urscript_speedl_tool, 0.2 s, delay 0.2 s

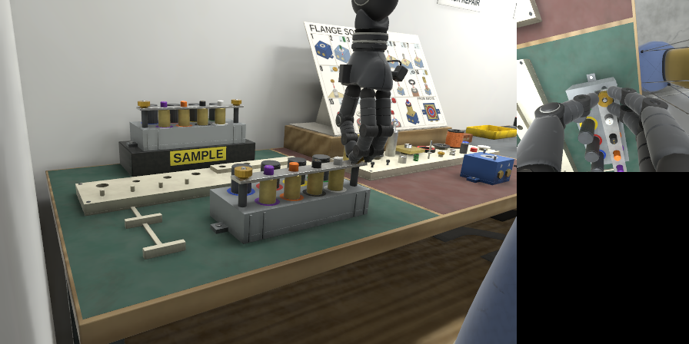R 191 149 678, 0 100 0, 28 0 -96, 13, tips 0 -18 175, 15 16 177, -15 18 177. Base. Camera 268, 1 28 96, 100 -4 0

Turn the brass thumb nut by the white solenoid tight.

speedl(in_tool([0.004, -0.003, 0.000, 0.00, 0.00, 1.77]), a=5)
rq_move(255)
set_thumb([0.000, 0.000, 0.000])
set_index([0.000, 0.000, 0.000])
set_middle([0.000, 0.000, 0.000])
set_base([0.000, 0.000, 0.00])
